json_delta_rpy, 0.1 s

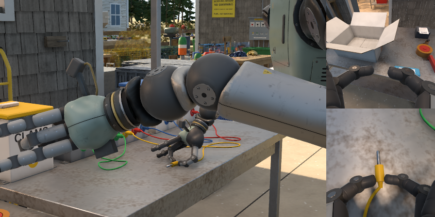R 375 -511 806, 51 45 -73, 76 -64 13, 12, tips 0 -16 129, 23 102 130, 0 13 131, -23 102 129. L 575 386 1101, 90 -20 -39, -27 -95 -14, 22, tips 0 21 129, 23 -99 132, 0 -19 131, -23 -100 131. Base. Camera 339 1092 1286, 5 -98 -17, -100 -5 0

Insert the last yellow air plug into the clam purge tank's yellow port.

{"right": {"position": {"x": 0.1, "y": -0.1, "z": 0.9}, "grip": 0.00, "thumb": {"thumb_x": 0.0, "thumb_y": 5.3, "thumb_z": -3.3}, "index": {"index_x": 0.0, "index_y": -3.0, "index_z": 2.5}, "middle": {"middle_x": 0.0, "middle_y": -7.3, "middle_z": -5.4}, "ring": {"ring_x": 0.0, "ring_y": -1.7, "ring_z": 1.7}}}
